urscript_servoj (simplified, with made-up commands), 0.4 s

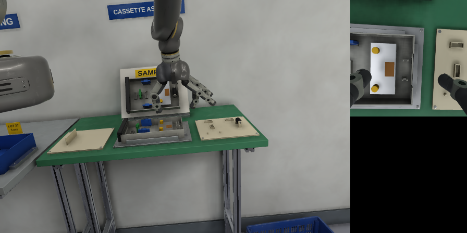R joints 37 58 54 114 113 -37 -66, 598 116 100, 21 19 -96, 78 -63 5, 101, tips 0 -69 176, 30 125 157, 0 55 178, -30 125 157. Torso joints 853. Base. Camera 48 -560 338, 59 75 -31, 76 -64 -8
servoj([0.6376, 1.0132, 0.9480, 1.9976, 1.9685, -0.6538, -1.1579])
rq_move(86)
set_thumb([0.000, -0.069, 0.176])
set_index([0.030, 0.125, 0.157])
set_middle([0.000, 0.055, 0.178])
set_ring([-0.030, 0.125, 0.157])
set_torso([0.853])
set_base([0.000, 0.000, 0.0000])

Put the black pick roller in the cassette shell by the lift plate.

servoj([0.6292, 1.1418, 0.9631, 1.7142, 2.2174, -0.8972, -1.4050])
rq_move(141)
set_thumb([0.000, -0.054, 0.176])
set_middle([0.000, 0.035, 0.160])
set_base([0.000, 0.000, -0.0002])
